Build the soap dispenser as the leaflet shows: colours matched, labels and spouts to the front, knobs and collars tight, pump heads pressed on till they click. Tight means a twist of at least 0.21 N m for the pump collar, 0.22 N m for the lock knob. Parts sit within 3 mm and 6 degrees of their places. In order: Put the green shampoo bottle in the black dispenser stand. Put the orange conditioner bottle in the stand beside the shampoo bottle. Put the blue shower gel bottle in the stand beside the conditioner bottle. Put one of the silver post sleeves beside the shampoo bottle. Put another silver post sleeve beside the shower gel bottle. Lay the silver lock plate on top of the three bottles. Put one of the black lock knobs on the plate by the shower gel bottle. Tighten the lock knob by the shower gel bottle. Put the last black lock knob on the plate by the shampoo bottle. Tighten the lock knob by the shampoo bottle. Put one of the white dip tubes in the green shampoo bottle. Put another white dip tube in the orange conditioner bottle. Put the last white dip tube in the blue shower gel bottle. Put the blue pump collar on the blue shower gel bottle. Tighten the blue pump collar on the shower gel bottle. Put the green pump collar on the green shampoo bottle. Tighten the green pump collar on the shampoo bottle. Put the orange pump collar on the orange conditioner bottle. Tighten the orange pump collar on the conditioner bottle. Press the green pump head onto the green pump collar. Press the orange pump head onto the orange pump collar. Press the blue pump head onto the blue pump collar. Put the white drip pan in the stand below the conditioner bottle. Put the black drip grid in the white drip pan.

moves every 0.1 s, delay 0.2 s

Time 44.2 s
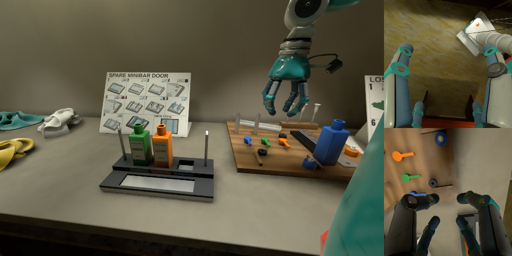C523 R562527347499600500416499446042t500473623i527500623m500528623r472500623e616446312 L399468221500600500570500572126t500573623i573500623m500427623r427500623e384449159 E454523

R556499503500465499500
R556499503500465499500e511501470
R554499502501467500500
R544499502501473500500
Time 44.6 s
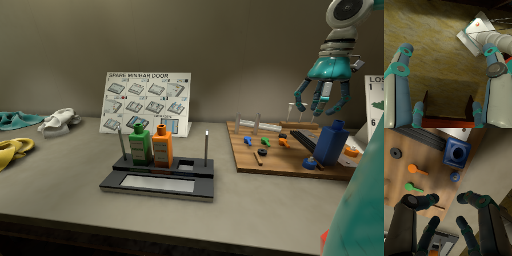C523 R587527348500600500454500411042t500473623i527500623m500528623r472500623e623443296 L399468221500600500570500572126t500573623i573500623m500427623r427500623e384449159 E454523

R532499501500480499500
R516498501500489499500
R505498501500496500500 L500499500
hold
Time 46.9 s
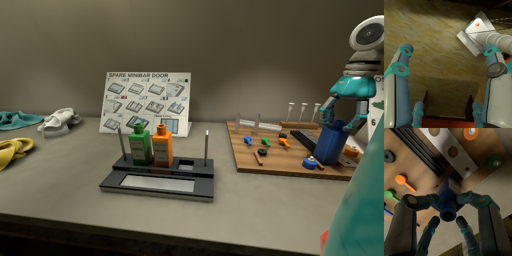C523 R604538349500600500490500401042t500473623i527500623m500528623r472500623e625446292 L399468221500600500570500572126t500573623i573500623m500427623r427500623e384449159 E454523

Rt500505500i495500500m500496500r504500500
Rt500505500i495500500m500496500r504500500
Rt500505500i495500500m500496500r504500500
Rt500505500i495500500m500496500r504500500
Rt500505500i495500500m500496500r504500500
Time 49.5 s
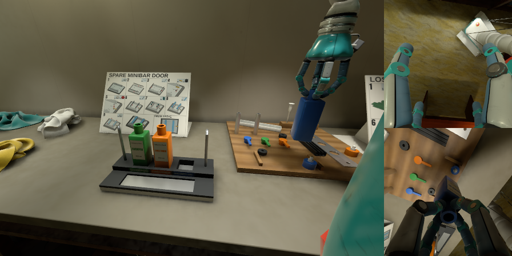C523 R579516348500600500453500412018t500487623i514500623m500518623r483500623e623442295 L399468221500600500570500572126t500573623i573500623m500427623r427500623e384449159 E454523

R449483496500528501500i481501489r518501490
R449483496500528500500i481501489r518501490
R449483496500528500500
R449483496500528501500
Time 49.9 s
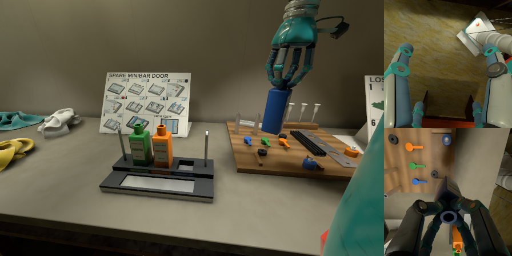C523 R553509346500600500418500442017t500487623i514500623m500518623r484500622e616444311 L399469221500600500570500572126t500573623i573500623m500427623r427500623e384449159 E454523

R449483495500528501500
R449483495500528501500
R449484495500528501500
R449487496499528501500
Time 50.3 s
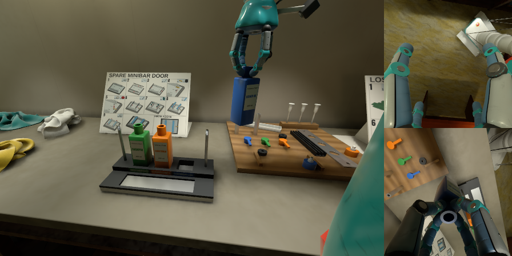C523 R531502344500600501402500480017t500487623i514500623m500518623r484500622e602448329 L399469221500600500570500572126t500573623i573500623m500427623r427500623e384449159 E454523

R449494496499525501500
R454509496500515500500e454505518
R461525496t500510494i483501491m500482491r515501492
R475539497t500509495i485501492m501484492r513501493
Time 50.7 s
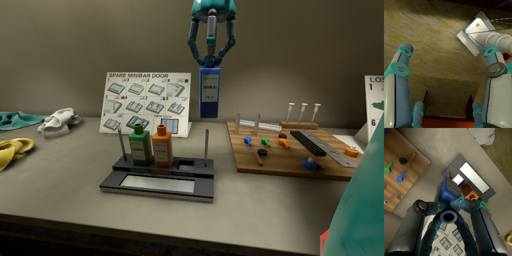C523 R508498342500600500402500520017t500487623i514500623m500518623r484500622e580452342 L399469221500600500570500572126t500573623i573500623m500427623r427500623e384449159 E454523

R489548499500501501500t500510494i483501491m501482491r515501492
R497549500t500512494i481501490m501481490r517501491
R500545499t500513493i481501489m501480489r518501490
R500535499i481501489r518501490
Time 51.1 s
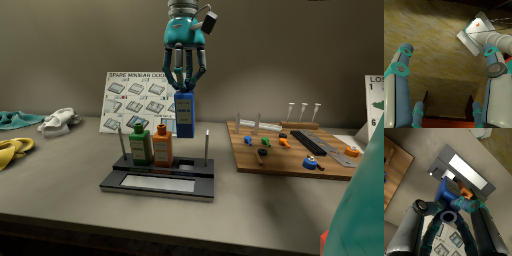C523 R496514341500600500403500525018t500487623i514500623m500518623r483500622e568458347 L399468221500600500570500572126t500573623i573500623m500427623r427500623e384449159 E454523

R500525500i481501489r518501490
R501512500t500510495i483501491m501482491r515501493
Rt500508496i486501493m501485493r512501495
R501498499i486501493m501485493r512501494
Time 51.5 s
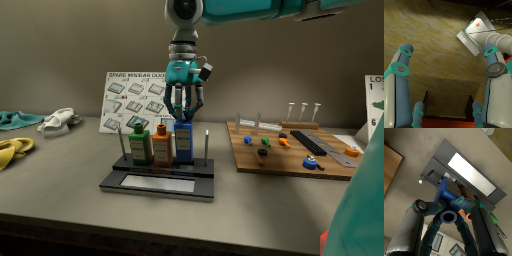C523 R496530341500600500403500525017t500487623i514500623m500518623r484500622e567465348 L399468221500600500570500572126t500573623i573500623m500427623r427500623e384449159 E454523

Ri486502493m501485493r512502494
Ri486502493m501485493r513502494
Ri486502493m501485493r513502494
Ri486502493m501485493r512502494
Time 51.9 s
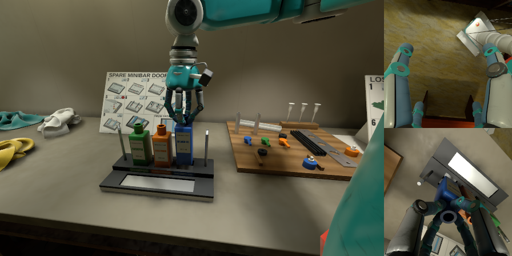C523 R496532341500600500403500525018t500487623i514500623m500518623r483500622e567466348 L399468221500600500570500572126t500573623i573500623m500427623r427500623e384449159 E454523

R501497499i486502493m501485493r512502494
Ri486502493m501485493r512502494
Ri486502493m501485493r513502494
Ri486502493m501485493r513502494
Ri486502493m501485493r512502494
R501500499i486502493m501485493r512502494
R502502499500502500500i486502493m501485493r513502494
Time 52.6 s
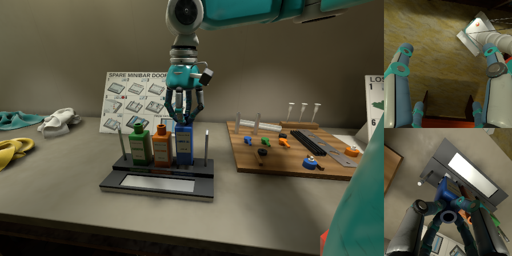C523 R496532341500600500403500525018t500487623i515500623m500518623r483500622e567465348 L399468221500600500570500572126t500573623i573500623m500427623r427500623e384449159 E454523

R502503498500503501500i486502493m501485493r513502494
R501503498500503501500i486502493m501485493r513502494
R501503498i486502493m501485493r512502494
R501504499i486502493m501485493r512502494
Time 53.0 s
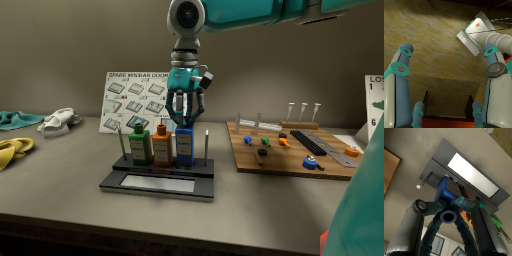C523 R496533341499600500404499528018t500487623i515500623m500518623r483500622e568466348 L399468221500600500570500572126t500573623i573500623m500427623r427500623e384449159 E454523

R500504500i486502493m501485493r513502494
R500504500i486502493m501485493r513502494
R500504499i486502493m501485493r513502494
R501504499i486502493m501485493r513502494
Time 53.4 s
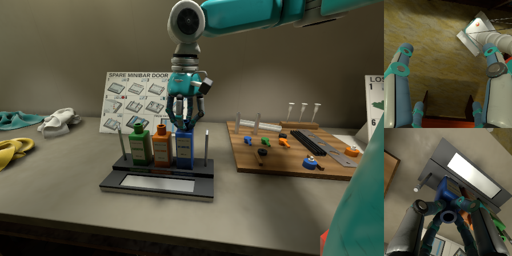C523 R496536341499600500404499529018t500487623i515500623m500518623r483500622e568467349 L399468221500600500570500572126t500573623i573500623m500427623r427500623e384449159 E454523

R501503500i486502493m501485493r513502494
R500503500i486502493m501485493r513502494
R500504499i486502493m501485493r513502494
R501504499i486502493m501485493r513502494
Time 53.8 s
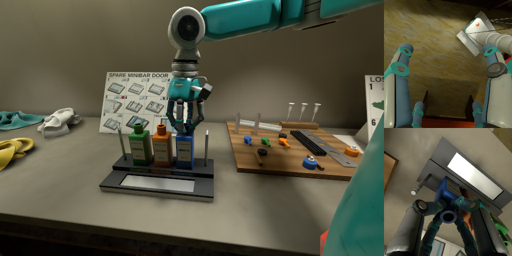C523 R497538341499600500404499529018t500487623i515500623m500518623r483500622e567468349 L399468221500600500570500572126t500573623i573500623m500427623r427500623e384449159 E454523

R501503499i486502493m501485493r513502494
R501498499t500509495i485502492m501484492r514502493
Rt500510495i484502491m501483491r515502492
R500499500i484502491m501483491r514502492
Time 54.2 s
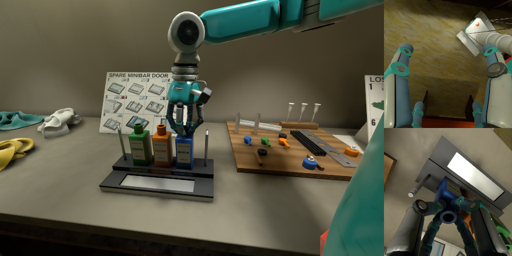C523 R496540341499600500404499529018t500487623i514500623m500518623r483500622e567469349 L399468221500600500570500572126t500573623i573500623m500427623r427500623e384449159 E454523

Ri484502491m501483491r514502492
Ri484502492m501484492r514502493
Ri484502492m501484492r514502493
Rt500507496i488502494m501487494r511502495
R501499500t500503499i496501498m500496498r504501498
Rt500499500i501500500m500501500r499500500
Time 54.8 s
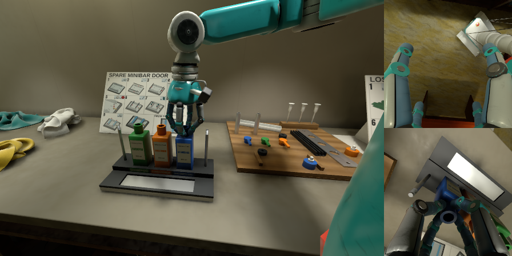C523 R496540341499600500404499529018t500487623i514500623m500518623r483500622e567469349 L399468221500600500570500572126t500573623i573500623m500427623r427500623e384449159 E454523

Rt500498500i502500500m500502500r498500500
Rt500497500i503500500m500503500r497500500
Rt500496500i504500500m500504500r496500500
Rt500489500i510500500m500509500r490500500
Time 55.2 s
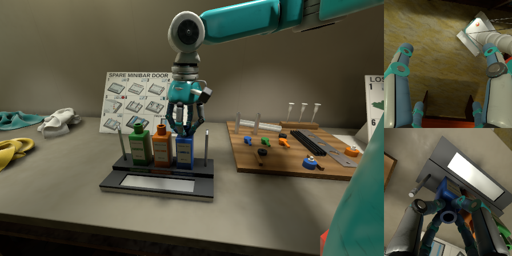C523 R496540341499600500404499529022t500485623i517500623m500520623r481500622e567469349 L399468221500600500570500572126t500573623i573500623m500427623r427500623e384449159 E454523

Rm500506500r493500501
Rm500503500r496500501
hold
hold
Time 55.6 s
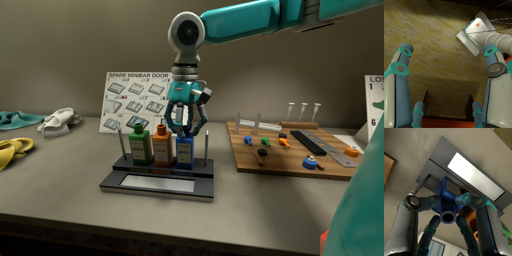C523 R496540341499600500404499529039t500475623i525500623m500527623r474500623e567469349 L399468221500600500570500572126t500573623i573500623m500427623r427500623e384449159 E454523

hold
R500497499
R501494499
R501491499
R501486500
R500482500
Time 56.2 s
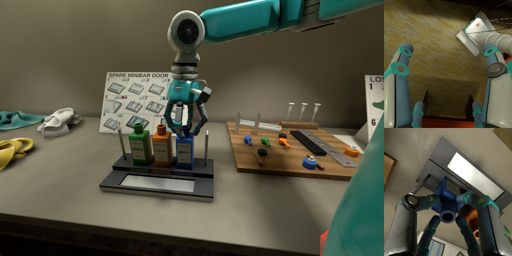C523 R496539341499600500404499529040t500473623i527500623m500527623r473500623e567469349 L399468221500600500570500572126t500573623i573500623m500427623r427500623e384449159 E454523

R500487499
hold
R501498500
hold
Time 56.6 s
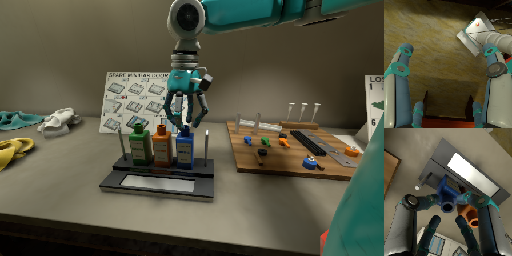C523 R496534341499600500404499529040t500473623i527500623m500527623r473500623e568467348 L399468221500600500570500572126t500573623i573500623m500427623r427500623e384449159 E454523

R501497501t500502500i498500500m500498500r502500500
R506491506t500504499i494500498m500495499r506500498
R514485514500501500500t500501500i498500500m500498500r502500500
R524486526500504500500
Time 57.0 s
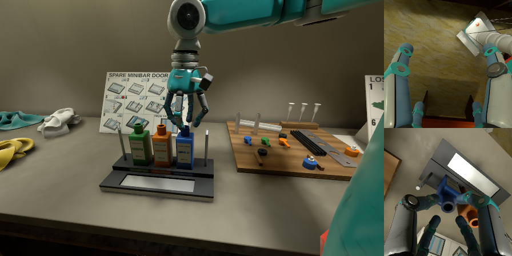C523 R497534341499600500404499529040t500473623i527500623m500527623r473500623e568466348 L399468221500600500570500572126t500573623i573500623m500427623r427500623e384449159 E454523

R532491536500508500500r498500501
R536496541500511500500
R537499542500511500500
R538501541500511500500
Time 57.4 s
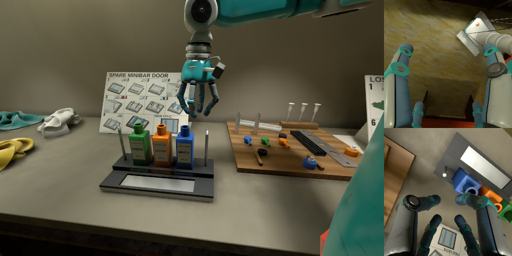C523 R506529352499600500406499535036t500475623i524500623m500524623r476500623e578463346 L399468221500600500570500572126t500573623i573500623m500427623r427500623e384449159 E454523

R537502542500512500500
R537503542500512500500
R537504542500511499500
R537505541500511499500e504500498
